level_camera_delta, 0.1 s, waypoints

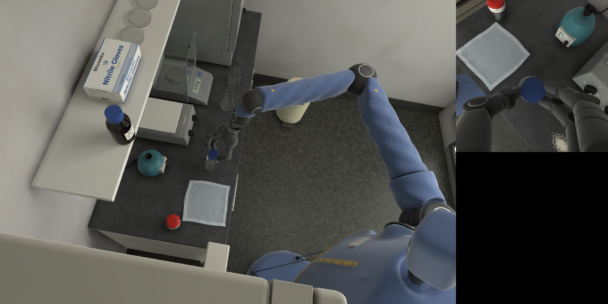R 48 1243 578, -34 92 -19, -56 -4 82, 34, tips 0 -29 176, 15 31 178, -15 24 177. Camera 2285, 8 90 42, 100 -8 0

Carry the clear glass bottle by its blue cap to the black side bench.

R500501501500500500505t500498500i500503500m500503500
